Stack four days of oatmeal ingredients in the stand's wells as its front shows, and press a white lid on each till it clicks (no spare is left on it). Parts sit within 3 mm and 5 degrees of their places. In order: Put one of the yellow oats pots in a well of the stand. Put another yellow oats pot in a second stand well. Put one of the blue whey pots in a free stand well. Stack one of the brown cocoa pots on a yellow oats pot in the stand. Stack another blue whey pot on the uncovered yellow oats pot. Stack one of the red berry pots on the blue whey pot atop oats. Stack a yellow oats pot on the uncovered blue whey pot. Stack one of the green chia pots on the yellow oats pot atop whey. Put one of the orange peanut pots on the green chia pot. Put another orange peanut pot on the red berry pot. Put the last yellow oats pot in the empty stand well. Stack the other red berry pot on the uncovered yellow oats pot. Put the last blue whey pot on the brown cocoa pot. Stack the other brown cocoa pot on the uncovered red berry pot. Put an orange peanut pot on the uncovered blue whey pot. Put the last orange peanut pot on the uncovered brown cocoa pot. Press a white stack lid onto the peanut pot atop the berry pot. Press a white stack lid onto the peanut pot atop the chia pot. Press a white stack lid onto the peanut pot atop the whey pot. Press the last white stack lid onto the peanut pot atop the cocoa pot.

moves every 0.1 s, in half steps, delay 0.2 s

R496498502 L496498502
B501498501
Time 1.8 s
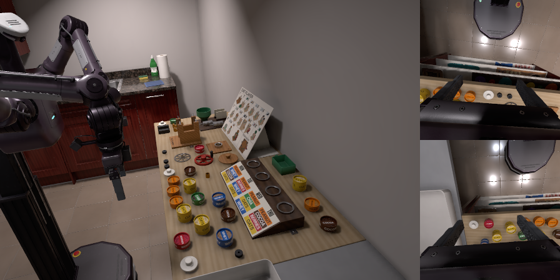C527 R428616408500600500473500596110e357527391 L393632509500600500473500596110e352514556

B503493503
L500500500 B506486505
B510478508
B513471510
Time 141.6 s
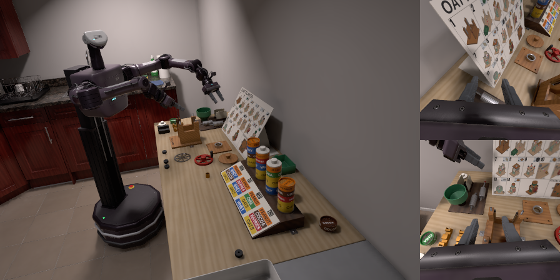C527 R447635623568564536548499412047e359584535 L506640657548570447426500432048e411587740

R436530579500472500500 L529530579503486503500
R438544576500474500500e530516524 L528530578503486503500
R440552575500476500500 L526532576503488503500e503506497
R439554572500476500500 L526534576503488503500
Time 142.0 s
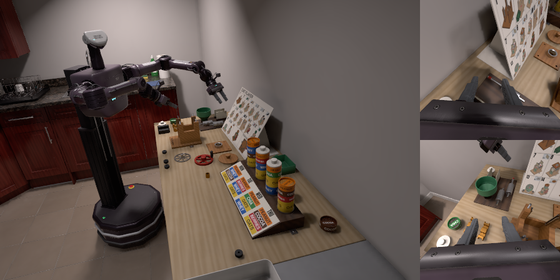C527 R431640645557564551567500426047e366587540 L514648677552572454434500425048e410590743

R439554572500476500500 L528532578503486503500
R441554570500476500500 L526532576503486503500
R439556569500474500500 L525530575503488503500
R439554569500476500500 L521538567503490503500
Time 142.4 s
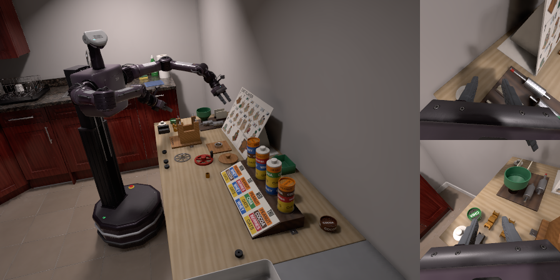C527 R418653662547564561580499440047e374594547 L521656695554574461442500419048e410592743

R441552568500478500500 L518544553503490503500
R451550556500480500500 L511546533
R464546541503484500500 L502542515500496500500
R476536524503490500500 L499532504500498500500
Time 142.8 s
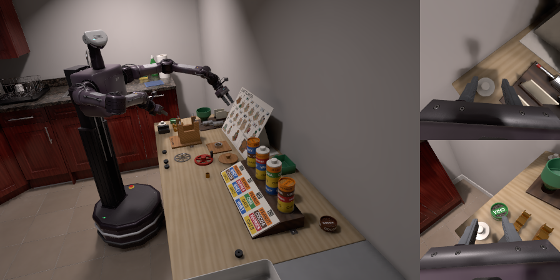C527 R406665677535565568589499455047e380603557 L526666709555576466448500414048e412597739

R485524511500496500500 L497518500
R493510502
R497502500 L496500499
hold
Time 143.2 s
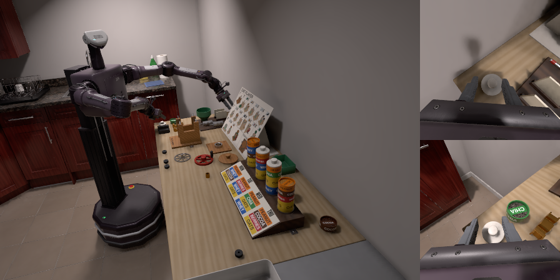C527 R402672682530564570592500460047e381607560 L526673710555577467449500414048e413600738

hold
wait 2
R497498497 L495496496
R498498496 L495494496
L495494496
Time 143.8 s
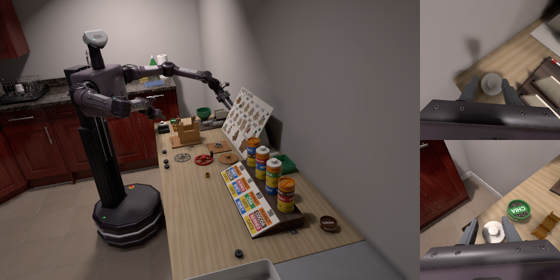C527 R402672682530564570592500460047e381607560 L527673710555576467449500414048e413600738

hold
hold
hold
R499500492 L499498492
